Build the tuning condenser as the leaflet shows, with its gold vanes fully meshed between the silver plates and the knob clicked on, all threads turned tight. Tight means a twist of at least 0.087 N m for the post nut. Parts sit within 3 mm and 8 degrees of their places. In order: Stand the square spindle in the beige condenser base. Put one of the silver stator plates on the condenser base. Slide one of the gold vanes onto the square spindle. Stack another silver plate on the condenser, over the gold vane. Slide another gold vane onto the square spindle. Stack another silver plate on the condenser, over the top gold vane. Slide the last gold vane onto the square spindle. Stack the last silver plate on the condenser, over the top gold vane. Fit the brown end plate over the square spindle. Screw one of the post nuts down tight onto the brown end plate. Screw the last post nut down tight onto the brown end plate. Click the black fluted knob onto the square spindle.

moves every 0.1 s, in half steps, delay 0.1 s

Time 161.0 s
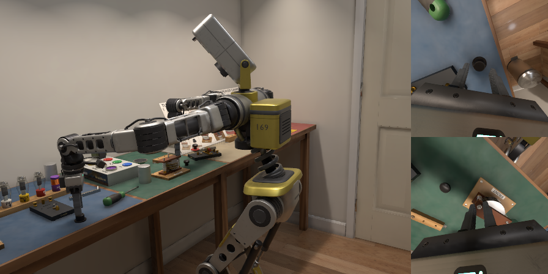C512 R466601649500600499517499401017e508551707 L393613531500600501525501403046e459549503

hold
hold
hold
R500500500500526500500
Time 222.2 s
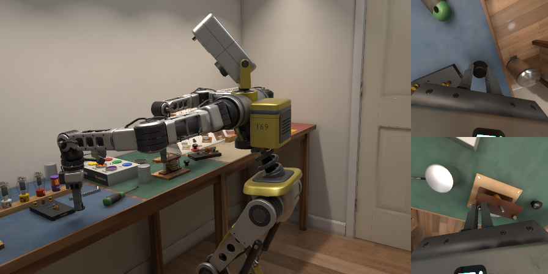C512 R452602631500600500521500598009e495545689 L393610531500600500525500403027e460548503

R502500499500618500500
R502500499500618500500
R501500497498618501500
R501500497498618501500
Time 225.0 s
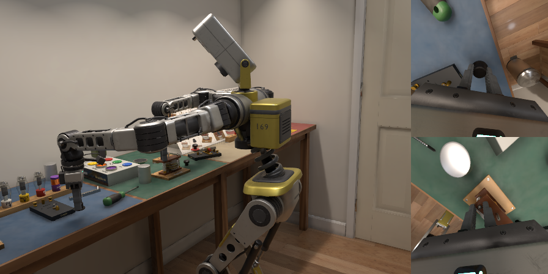C512 R452602631500600500453500588017e495545689 L393610531500600500525500403027e460548503

R500500500500388500500
R500500500502388499500
R500500500502386499500
R500500500499386498500
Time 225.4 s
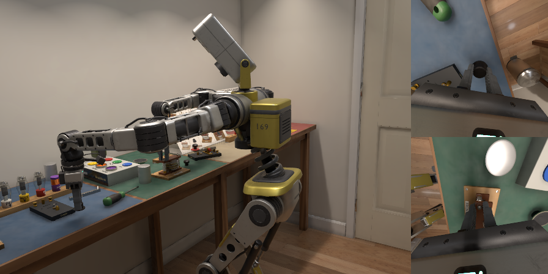C512 R452602631500600501403500525017e495545689 L393610531500600500525500403027e460548503

R500500500499386498500
R500500500499394498500
R500500500500434500500
R500500500500476500500
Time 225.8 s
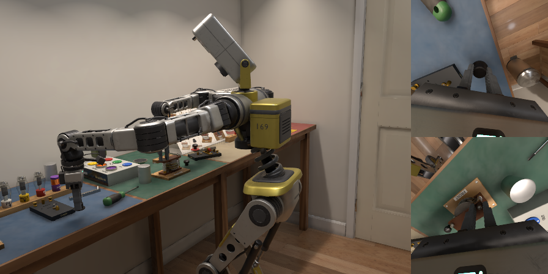C512 R452602631500600500416500446017e495545689 L393610531500600500525500403027e460548503

hold
hold
R500500500500500500483
hold
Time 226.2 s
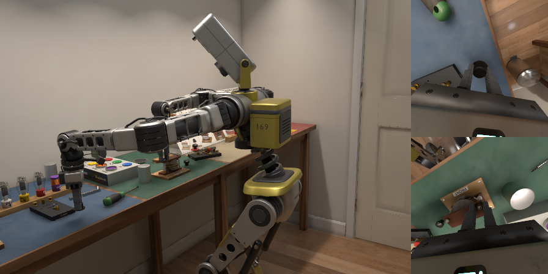C512 R452602631500600500422500437017e495545689 L393610531500600500525500403027e460548503

hold
hold
R500500500500508500500
R500500500500548500500
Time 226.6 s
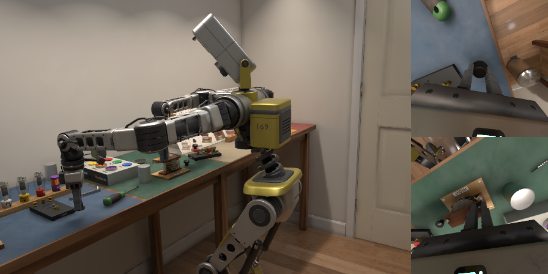C512 R452602631500600500422500437009e495545689 L393610531500600500525500403027e460548503

R500500500501592502500
R500500500501614502500
R500500500501616502500
R500500500500616500500
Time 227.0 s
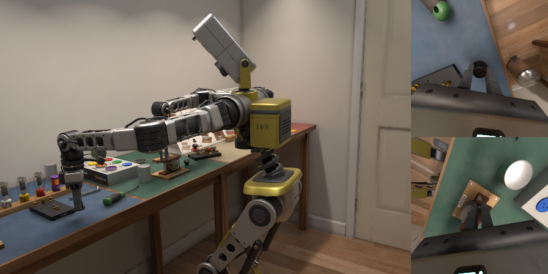C512 R452602631500600501400500499009e495545689 L393610531500600500525500403027e460548503

R500500500498618501500
R500500500501618502500
R500500500501618502500
R500500500501618502500
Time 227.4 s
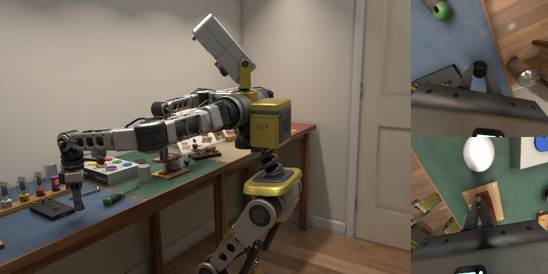C512 R452602631500600500434500575009e495545689 L393610531500600500525500403027e460548503

R500500500501616502500
R500500500501616502500
R500500500501618502500
R502500499501618502500
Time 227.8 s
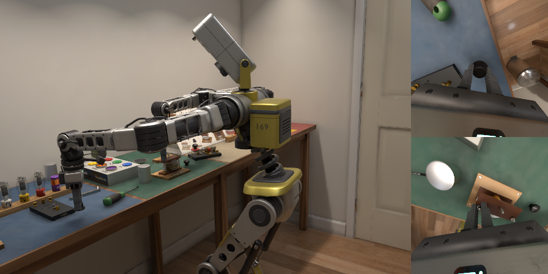C512 R452602631500600501515499599009e495545689 L393610531500600500525500403027e460548503

R502500499501618502500
R502500499498618501500
R500500500498610501500
R500500500500570500500
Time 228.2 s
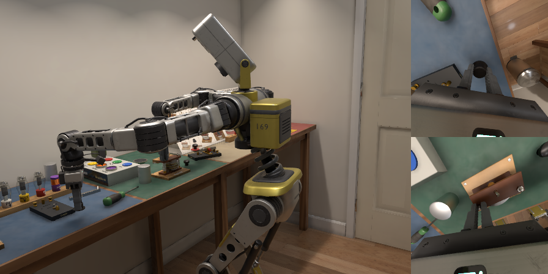C512 R452602631500600500585500553009e495545689 L393610531500600500525500403027e460548503

hold
R500500500500506500500
hold
R500500500500502500511
hold
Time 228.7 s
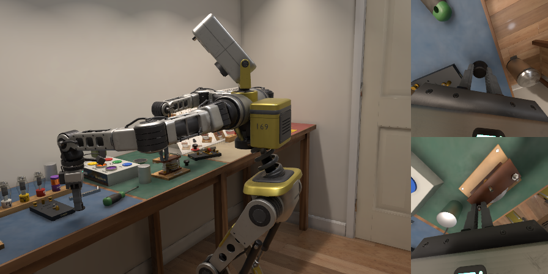C512 R452602631500600500594500535009e495545689 L393610531500600500525500403027e460548503

hold
hold
R500498500 L500498500
R500484500 L500484500499500498500
R501468502 L501464502
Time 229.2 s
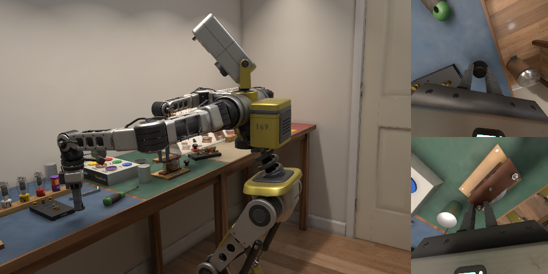C512 R452602631500600500594500535020e495544689 L393610531500600500525500403027e460548503

R501448511 L505432511
R502438523 L513408523
R504452551 L529410553
R505476582 L545432583
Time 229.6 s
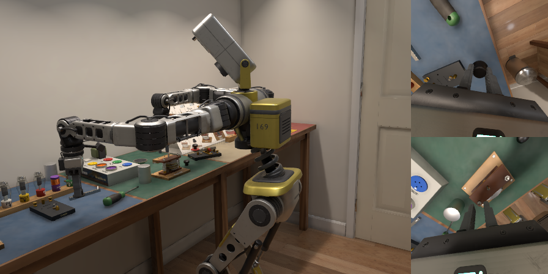C512 R452592634500600500594500535020e496539691 L394596533500600500525500403027e459547503

R505492606 L556462602499502498500
R507494620 L562486610
R508496626 L563498614
R508496626 L564502616502502499500
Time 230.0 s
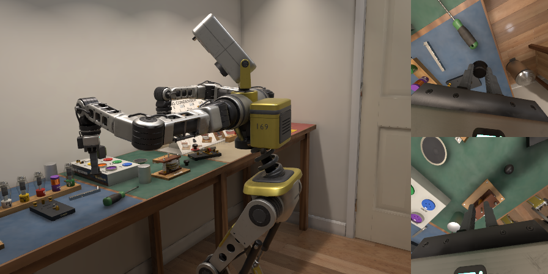C512 R453589655499600500594500535020e505538705 L405587553500600499524499403027e457547505

R508496626 L563502614e459502541
R507494625 L563500614500502500500e454500552
R506494618 L563500614e450500563
R505496608 L563502614
